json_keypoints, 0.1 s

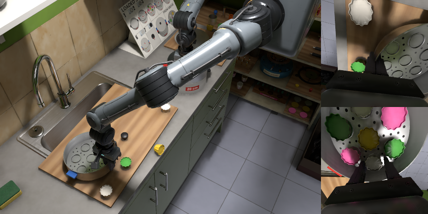R 361 39 107, 0 0 -100, -96 -28 0, 53. L 374 606 49, -1 1 -100, 100 7 -1, 6. Base. Camera -163 1062 1138, 36 -56 -74, -85 -53 -1
{"right": {"points": [360.7, 39.3, 226.7, 395.7, 49.1, 106.7, 325.5, 29.0, 106.8]}, "left": {"points": [375.3, 605.0, 168.5, 387.1, 606.8, 48.4, 360.8, 604.9, 48.7]}, "base": [0.0, 0.0, 0.000]}

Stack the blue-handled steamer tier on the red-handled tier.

{"right": {"points": [360.9, 37.0, 247.7, 395.9, 46.9, 127.7, 325.7, 26.8, 127.7]}, "left": {"points": [373.9, 590.1, 195.6, 384.0, 591.2, 75.6, 364.0, 590.1, 75.6]}, "base": [-0.1, 0.0, 0.000]}
